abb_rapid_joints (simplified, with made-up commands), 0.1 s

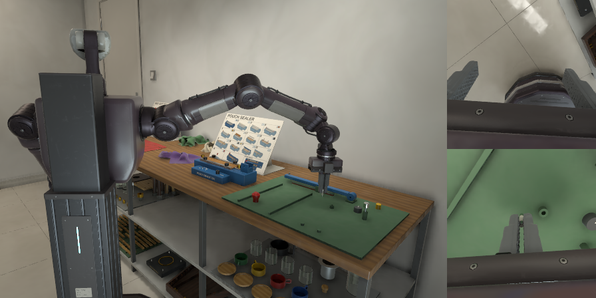R joints 25 118 -83 58 -52 49 54, 62 -802 837, 0 0 -100, -8 -100 0, 5. L joints 23 -5 7 77 -37 -102 32, 554 185 648, 0 0 -100, 0 -100 0, 110. Torso joints 581. Base. Camera -956 -354 1237, 97 -7 -23, -7 -100 2
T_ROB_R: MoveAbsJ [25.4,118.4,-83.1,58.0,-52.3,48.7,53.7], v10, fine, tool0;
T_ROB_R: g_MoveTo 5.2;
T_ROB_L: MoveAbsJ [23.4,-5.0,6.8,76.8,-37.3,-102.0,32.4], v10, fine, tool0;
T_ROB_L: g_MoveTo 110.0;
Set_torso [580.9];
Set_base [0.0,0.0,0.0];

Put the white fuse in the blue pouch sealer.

T_ROB_R: MoveAbsJ [32.0,125.9,-80.7,74.4,-55.3,39.6,58.6], v800, fine, tool0;
T_ROB_R: g_MoveTo 4.2;
